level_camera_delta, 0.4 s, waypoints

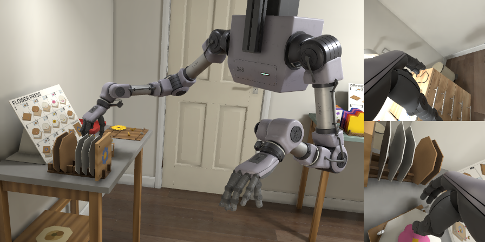R -362 507 1431, 1 100 1, -69 2 -72, 47, tips 15 16 124, 23 78 126, 5 78 125, -11 40 66, -27 38 60. L 182 427 762, -9 96 -28, 84 22 49, 96, tips 15 12 123, 26 -105 124, 5 -106 125, -16 -106 122, -40 -102 103. Base. Camera 606, 2 28 96, 100 -6 0

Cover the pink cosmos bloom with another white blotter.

R493433393499568499470t500515500i498482500m500481500r500501500l500500500 L500500499 B500500500
